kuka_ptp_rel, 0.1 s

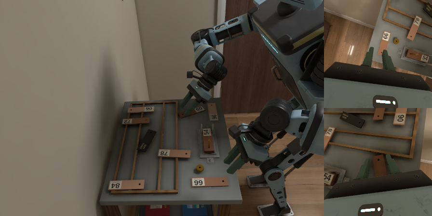R joints 99 16 -89 112 -155 84 79, 517 42 32, 67 22 -71, 31 -95 -1, 46. L joints 134 98 -100 132 -106 70 37, 431 439 123, 50 0 -87, 0 -100 0, 26. Torso joints 360. Base. Camera 607 932 754, 1 -78 -62, -99 6 -9

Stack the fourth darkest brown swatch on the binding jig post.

R: PTP_REL {A1 -0.36, A2 0.00, A3 -0.25, A4 -0.27, A5 -0.46, A6 -0.33, A7 0.07}
